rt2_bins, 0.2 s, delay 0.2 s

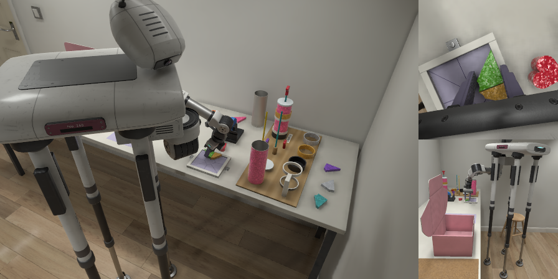R 408 293 29, -25 29 -92, 76 66 0, 43. Base. Camera 161 -834 1003, 17 77 -61, 98 -21 0

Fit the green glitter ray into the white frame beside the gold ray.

0 128 128 128 128 128 128 117 128 128 128
